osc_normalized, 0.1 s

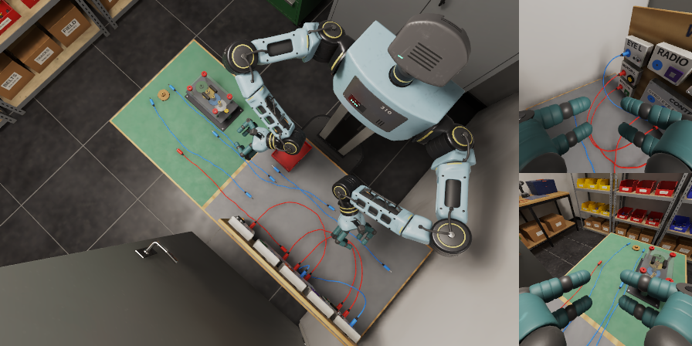R 452 -277 1142, 47 -75 -47, -85 -52 -1, 32, tips 19 -24 109, 19 24 109, -19 24 110, -19 -25 109. L 453 277 1142, 47 75 -47, 85 -53 0, 33, tips 19 24 109, 19 -24 109, -19 -24 109, -19 24 110. Base. Camera 605 -26 2213, -11 -10 -99, -68 74 0

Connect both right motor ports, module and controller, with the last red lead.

[0.000, 0.000, 0.002, 0.000, 0.000, 0.000, 0.43, 0.000, 0.000, 0.000, 0.000, 0.000, 0.000, 0.000, 0.000, 0.000, 0.000, 0.000, 0.000, 0.000, 0.000, 0.000, 0.000, 0.000, 0.000, 0.42, 0.000, 0.000, 0.000, 0.000, 0.000, 0.000, 0.000, 0.000, 0.000, 0.000, 0.000, 0.000, 0.000, 0.000, 0.000]
